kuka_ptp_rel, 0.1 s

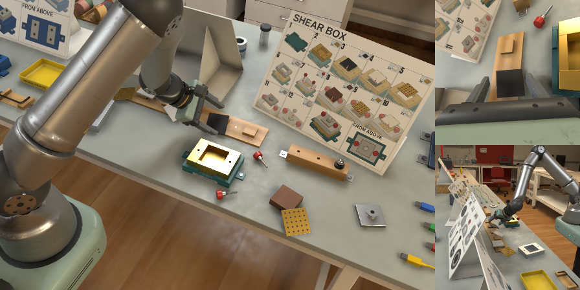R joints 36 43 38 124 -114 57 -4, 548 -153 45, 44 -57 -69, -89 -20 -40, 73. Torso joints 530. Base. Camera -204 -481 802, 63 27 -73, 43 -90 5

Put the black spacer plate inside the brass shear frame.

PTP_REL {A1 -0.46, A2 0.74, A3 -0.30, A4 -0.68, A5 0.04, A6 0.33, A7 -0.10}
